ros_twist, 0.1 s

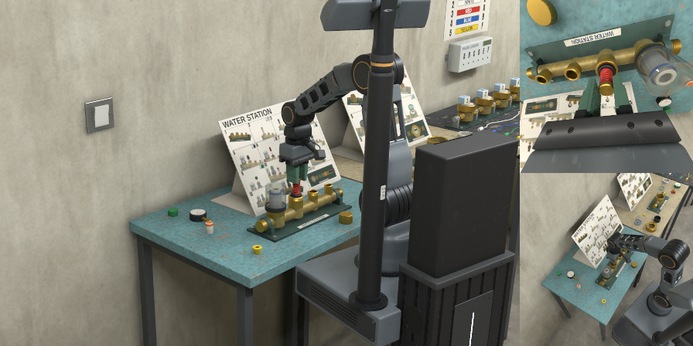R 423 10 140, 0 0 -100, -19 98 0, 23. Camera -1162 1212 885, 78 -53 -35, -56 -83 0

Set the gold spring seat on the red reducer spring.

twist: {linear: {x: -0.001, y: 0.002, z: 0.015}, angular: {x: 0.00, y: 0.00, z: 0.00}}
gripper: {position: 0.035}
